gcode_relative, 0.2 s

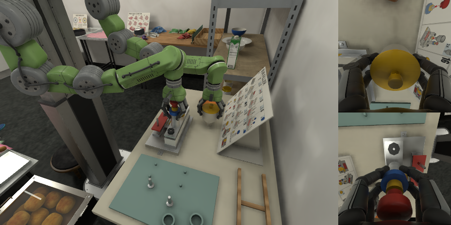R 480 14 164, 0 0 -100, -100 1 0, 20, tips 18 -18 147, 18 18 147, -18 19 147, -18 -19 148. L 615 175 83, 0 0 -100, 100 0 0, 71, tips 19 46 147, 18 -41 147, -18 -42 147, -18 45 147. Camera 682 -530 633, -31 72 -62, 93 35 -5

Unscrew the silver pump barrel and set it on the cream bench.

T1 G91 G1 X0.0 Y0.0 Z0.0 A0.0 B0.0 C0.0 S3.1
T1 M100 (thumb) 0.1 6.4 -4.0
T1 M100 (index) 0.0 -10.5 -5.7
T1 M100 (middle) 0.0 -10.4 -6.0
T1 M100 (ring) 0.0 10.5 -5.9
T2 G91 G1 X0.0 Y0.0 Z0.0 A0.0 B0.0 C0.0 S55.9
